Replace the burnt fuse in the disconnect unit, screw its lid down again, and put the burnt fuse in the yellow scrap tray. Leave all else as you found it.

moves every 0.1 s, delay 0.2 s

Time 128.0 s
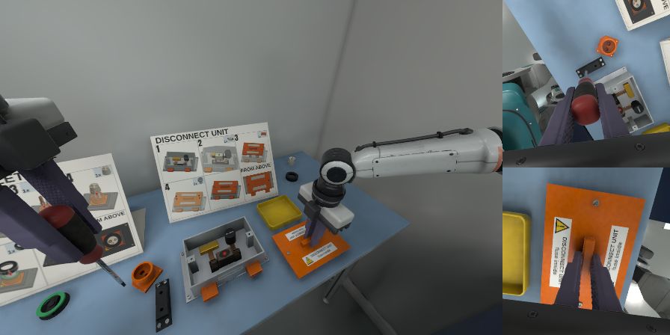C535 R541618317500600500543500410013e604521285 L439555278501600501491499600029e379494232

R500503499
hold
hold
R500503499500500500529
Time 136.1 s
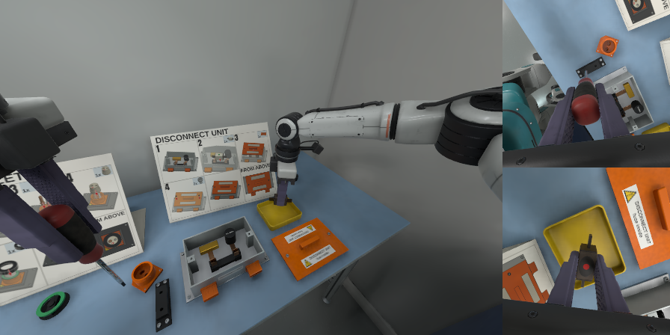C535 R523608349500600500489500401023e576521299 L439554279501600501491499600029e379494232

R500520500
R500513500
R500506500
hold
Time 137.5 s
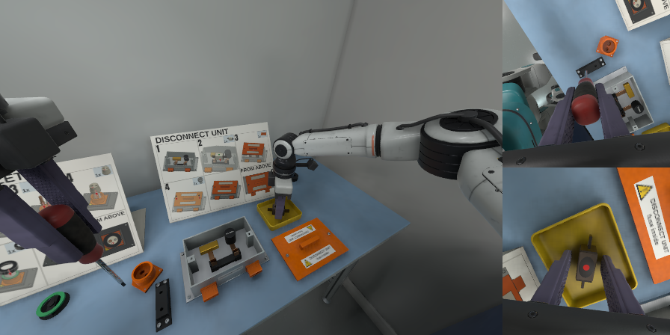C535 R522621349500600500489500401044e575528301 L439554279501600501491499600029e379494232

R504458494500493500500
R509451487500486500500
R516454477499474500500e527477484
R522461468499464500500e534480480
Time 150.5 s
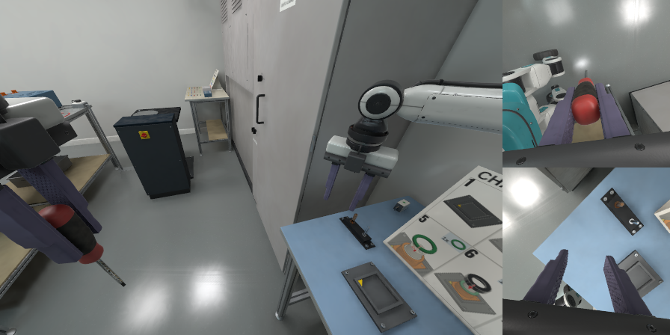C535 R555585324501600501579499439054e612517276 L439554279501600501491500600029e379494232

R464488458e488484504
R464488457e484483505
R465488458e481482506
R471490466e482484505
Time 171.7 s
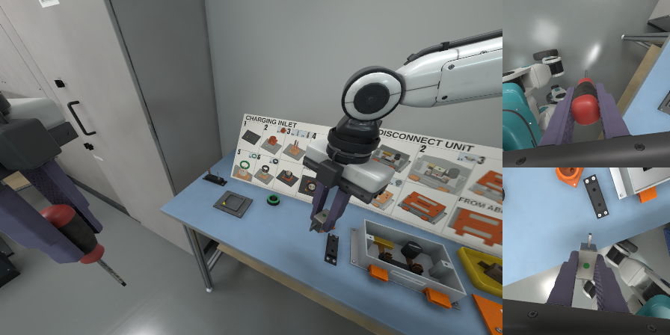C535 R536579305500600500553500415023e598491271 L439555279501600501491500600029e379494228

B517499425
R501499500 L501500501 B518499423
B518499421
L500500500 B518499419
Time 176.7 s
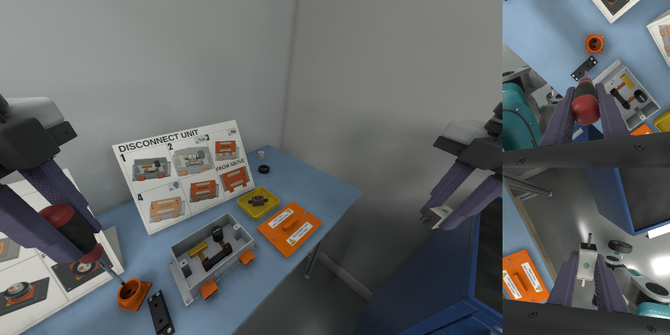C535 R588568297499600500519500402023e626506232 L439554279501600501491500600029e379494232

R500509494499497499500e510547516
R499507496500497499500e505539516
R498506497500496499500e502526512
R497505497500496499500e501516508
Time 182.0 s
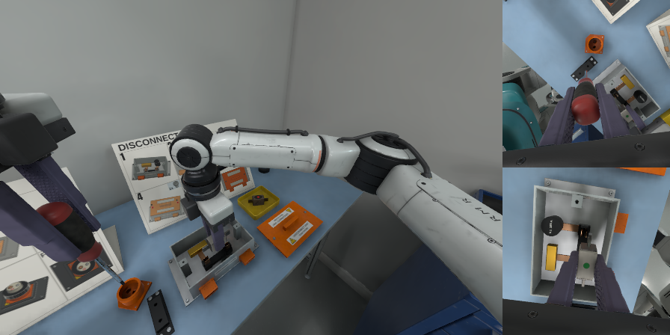C535 R474601306501600500564499423023e548539304 L439553279501600501491499600029e380494232

hold
hold
R500499500
hold
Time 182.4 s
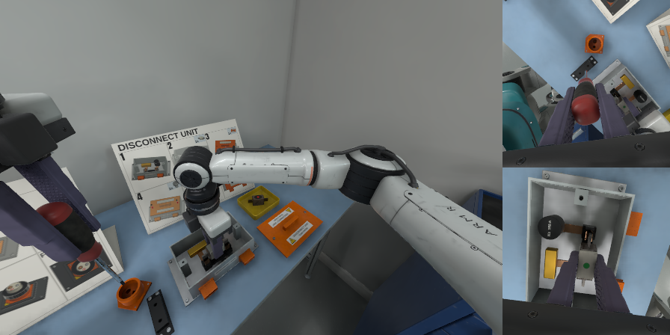C535 R473609307501600500564500423023e548544303 L439553279501600501491499600029e379494232

R500502500499500501500
R500505501497500503500
R500506501496500504500
R500505500496500505500
R499505499
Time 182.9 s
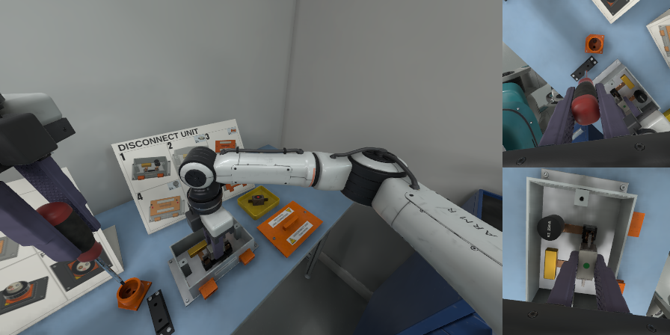C535 R473611307498600497564499423023e549545304 L439553279501600501491499600029e379494232

R500505499
R501504500
R502502502
R502502502502500498500
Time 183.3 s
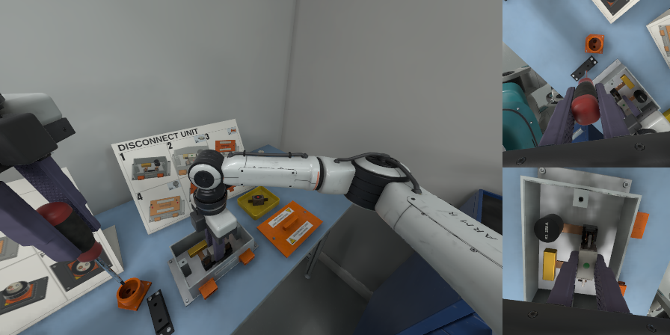C535 R473613307494600495564500423023e552548304 L439553279501600501491499600029e379494232

R502503501503500495500
R501505501504500495500
R501508500503500496500
R500511500
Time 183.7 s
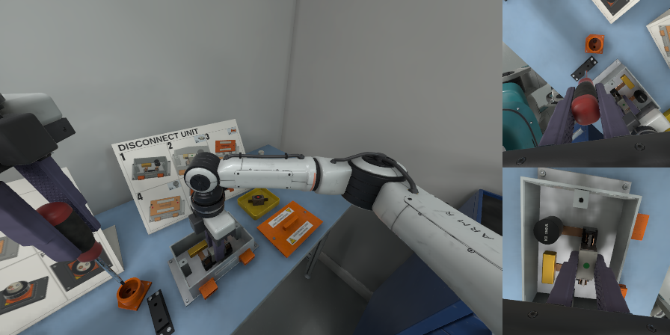C535 R473614307498600497564499423023e550547304 L439553279501600501491499600029e380494232

R500513499
R500514499
hold
hold
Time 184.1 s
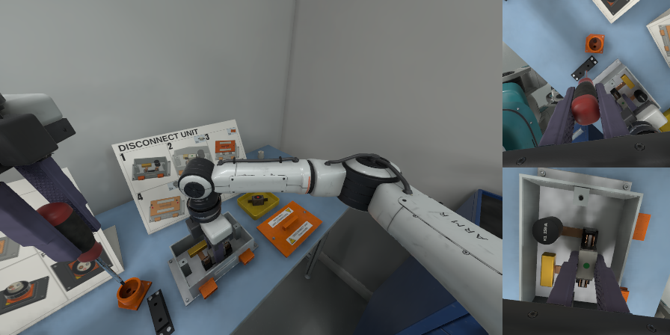C535 R473616308500600500564500423023e548548304 L439553279501600501491499600029e379494232

hold
R501504500
R500497500
R500495500500500499500
hold
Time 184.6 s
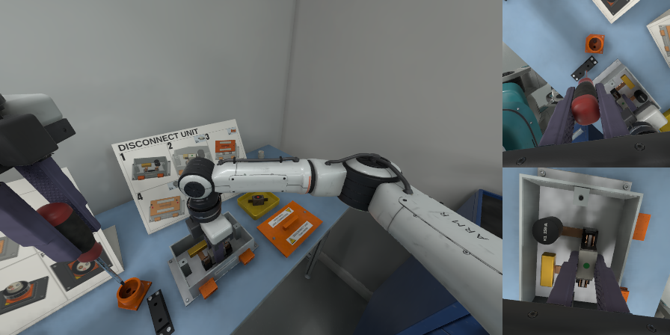C535 R473616307500600500564500423023e548548303 L439554279501600501491499600029e379494232

hold
hold
R500495500500500499519
hold
hold
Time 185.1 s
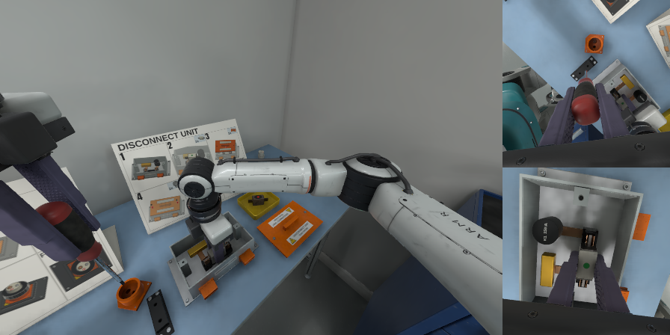C535 R473616307500600500564500423023e548548303 L439553279501600501491499600029e380494232

hold
R501499499
R501486500
R502470501
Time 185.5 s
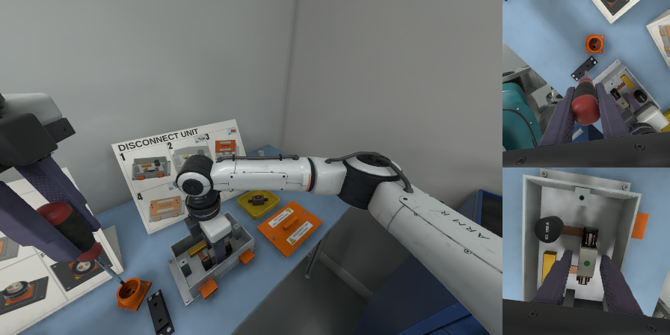C535 R473614307501600500564500423042e548547303 L439553279501600501491499600029e379494232

R511459504e510476502 Le500500500
R522455510
R535465517
R546479523499500500500
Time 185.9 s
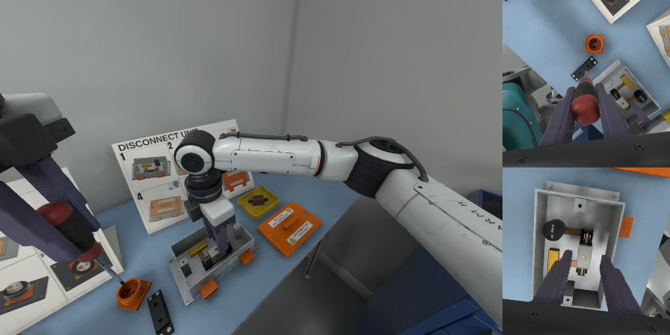C535 R477600309501600501564500423042e550540304 L439553279501600501491499600029e380494232

R552490525
R553496525500500500500
R552504525e543502492
R552511525e540504490
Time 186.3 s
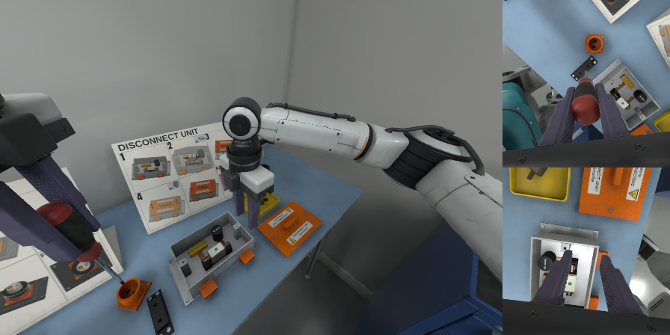C535 R497591319500600500564500423042e567536303 L439553279501600501491499600029e379494232

R551517525e538508488
R548520523
R539517519
R529512514
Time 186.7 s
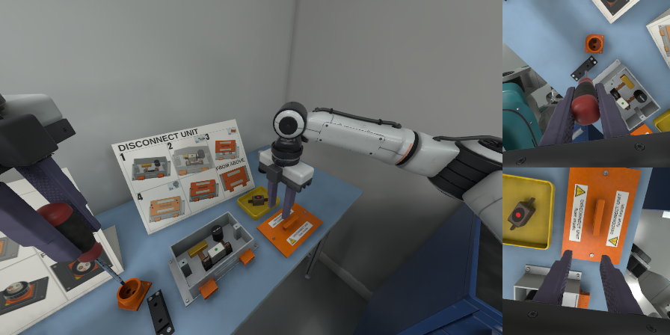C535 R520597330500600500564500423042e585539299 L439554279501600501491499600029e379494232

R516506507
R505502502
hold
R499500500500500500500
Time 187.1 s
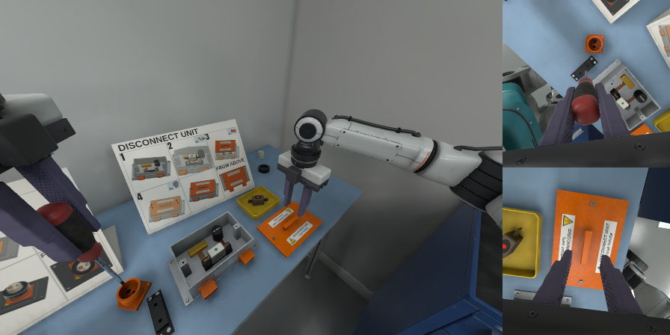C535 R531601334500600500564500423042e594542295 L439554279501600501491499600029e379494232

R499502500
R499514500
R500526500
R500532500
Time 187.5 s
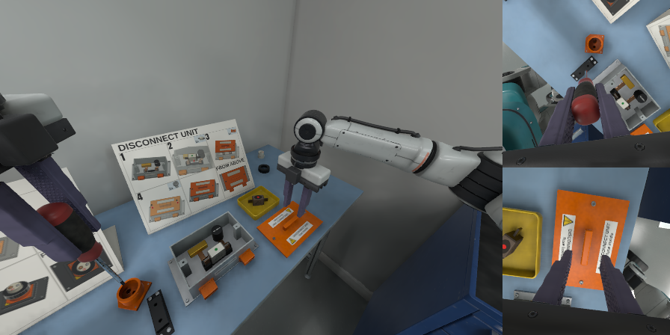C535 R530602335500600500564500423042e594542295 L439554279501600501491499600029e379494232

R500533500
R499526500
R499516500e501504499
R500507500
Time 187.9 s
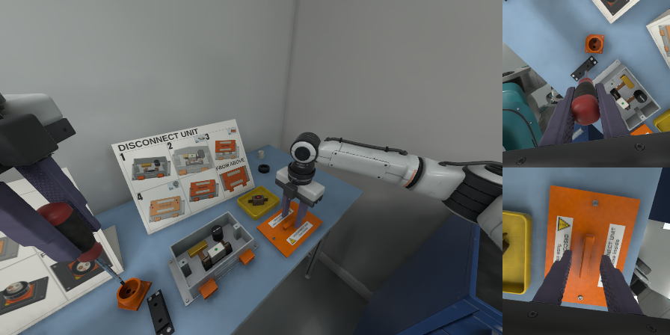C535 R530616334500600500564500423042e594548294 L439554279501600501491499600029e379494232

hold
hold
R500500500500500500460
R500500500500500500460
R500500500500500500460
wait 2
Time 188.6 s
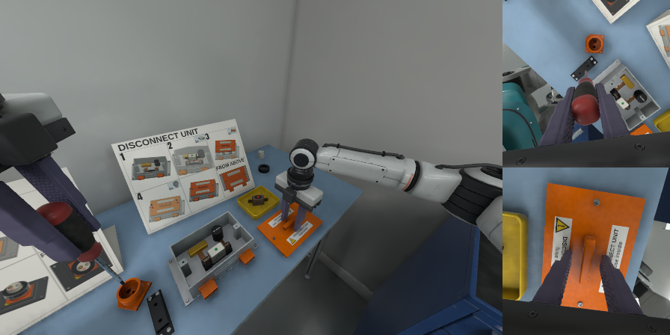C535 R530619334500600500564500423042e594549294 L439553279501600501491499600029e379494232

R500500500500500500479
hold
hold
R500491500
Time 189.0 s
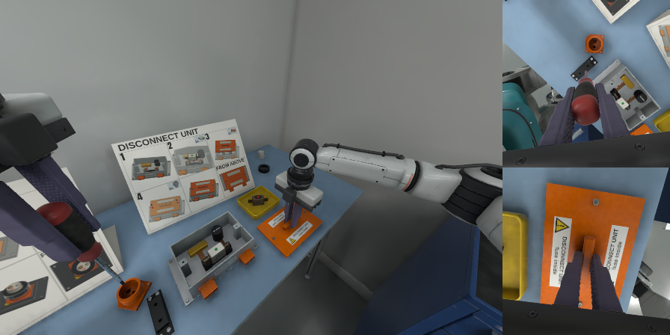C535 R530619334500600500564500423013e594549294 L439553279501600501491499600029e379494232

R500476500
R499459500
R497447499
R487449494e490476505 Le500500500
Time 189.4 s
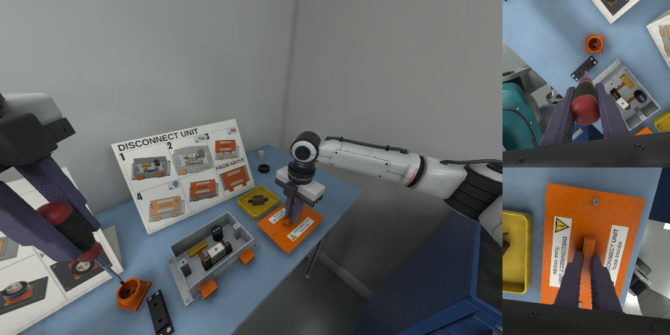C535 R530612334500600500564500423013e594547294 L439553279501600501491499600029e379494232

R470461488e478479510
R455477483e469488513
R448491479e464493513
R446498478
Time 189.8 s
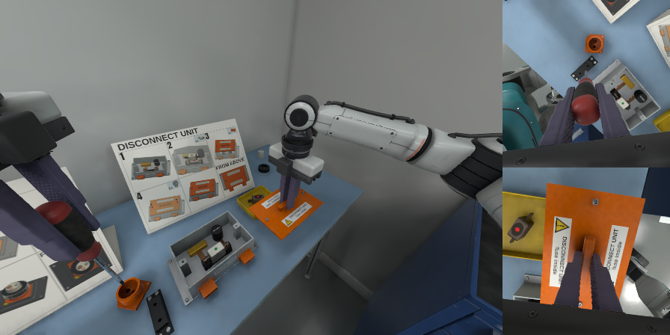C535 R521592331500600500564500423013e589537297 L439553279501600501491500600029e379494232

R445500478
R444499478
R444500477
R446502478
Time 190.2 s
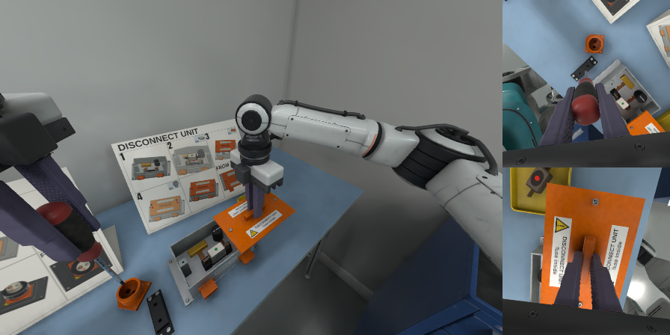C535 R497591321501600500564499423013e571536303 L439553279501600501491500600029e379494232

R449505480
R461512484e466502497
R479521492e484507498
R494520498
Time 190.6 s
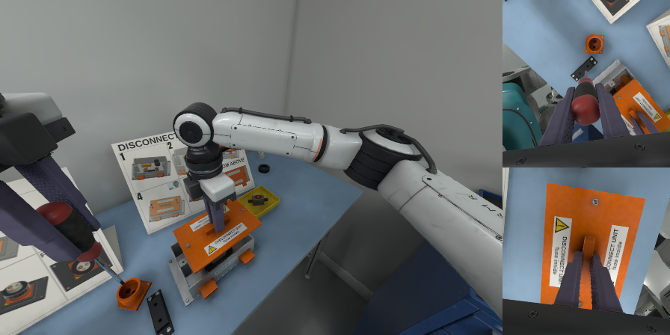C535 R473593312501600500564499423013e549536303 L439554279501600501491499600029e380494232

R500510500
hold
hold
hold
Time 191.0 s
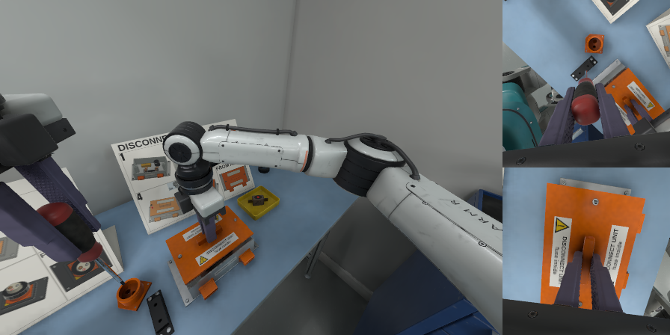C535 R470600311500600500564500423013e544539303 L439554279501600501491499600029e379494232

R501506500
R502511500
R501511499
R500508500
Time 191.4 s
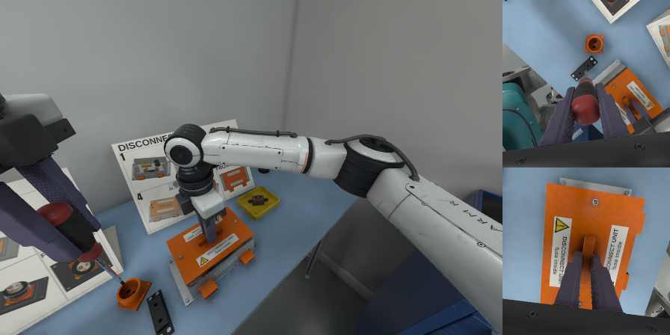C535 R470602311500600500564500423013e545539303 L439554279501600501491499600029e379494232

R500507500
R500506500
hold
hold
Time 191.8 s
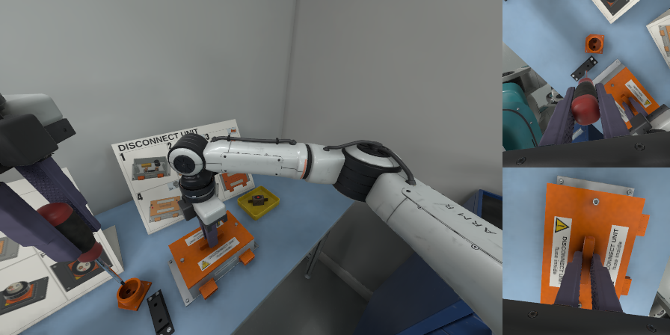C535 R470605311500600500564500423013e545542303 L439554279501600501491499600029e379494232

hold
R500504500500500500529
hold
hold
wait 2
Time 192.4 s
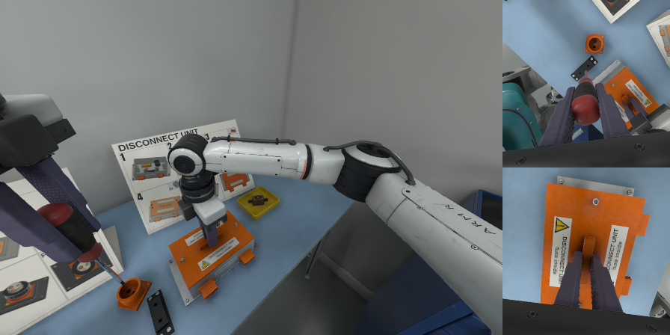C535 R470605311500600500564500423019e545542303 L439554279501600501491499600029e379494232

R501501500
R501493500
R502478500
R511466498 L504501505500499500500
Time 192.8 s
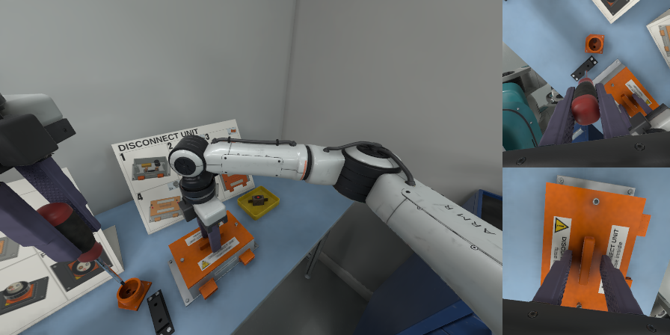C535 R470606311500600500564500423042e545542303 L439554279501600501491499600029e379494232

R526462495 L511503513500497500500
R541469494e538484502 L520506523500494500500
R552481492e549490500 L527508531500492500500
R557489491e554498497 L528512534500491500500
